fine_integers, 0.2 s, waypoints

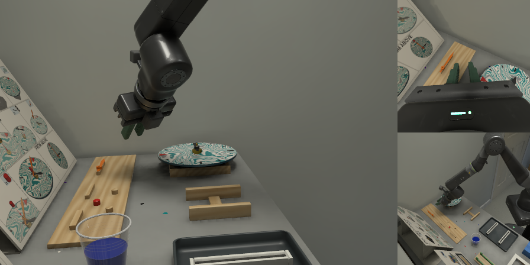R 726 -128 94, 67 -31 -67, -37 -93 7, 22. Camera 183 490 275, 51 -83 -23, -86 -51 -3
72646,-12781,9360,26560,-4637,11490,2207

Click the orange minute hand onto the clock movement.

75451,-9871,9349,24911,-8110,11096,2207
